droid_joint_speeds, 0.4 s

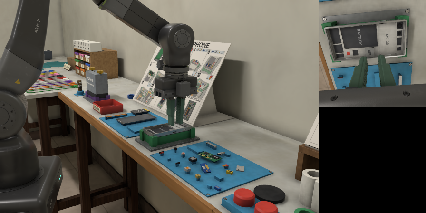R joints -13 28 94 0 58 -100, 503 33 65, 0 0 -100, 92 39 0, 17. Torso joints 345. Camera 340 -779 333, 14 95 -27, 99 -14 0

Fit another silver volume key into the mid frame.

[0.54, -0.01, 0.07, 0.00, -0.06, -0.54, 0.84, 0.000]
